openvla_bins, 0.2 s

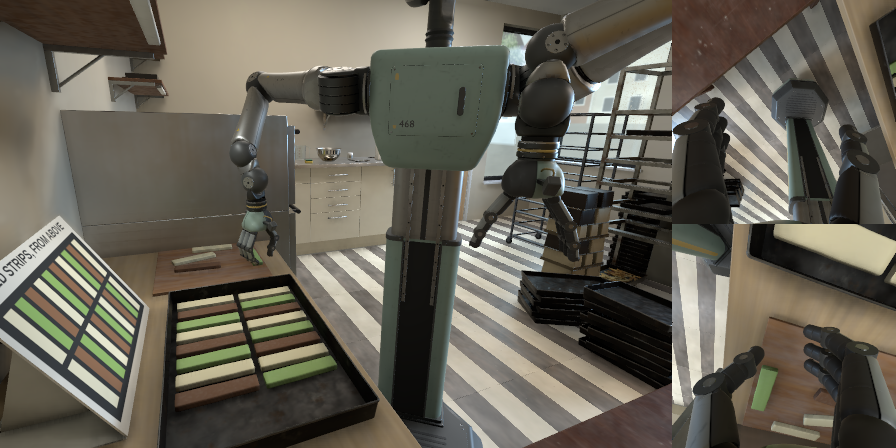R -231 95 1090, 1 94 33, -71 24 -66, 46, tips 0 -32 145, 23 31 147, 0 31 146, -23 31 146. L 325 34 621, -1 96 27, -96 -9 25, 126, tips 0 76 145, 23 -74 147, 0 -74 147, -23 -74 147. Base. Camera 472, 2 -96 -27

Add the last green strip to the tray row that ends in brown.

114 118 162 125 150 136 93 128 128 128 128 128 128 128 128 128 128 128 128 128 128 128 128 128 128 255 128 128 128 128 128 128 128 128 128 128 128 128 128 128 128
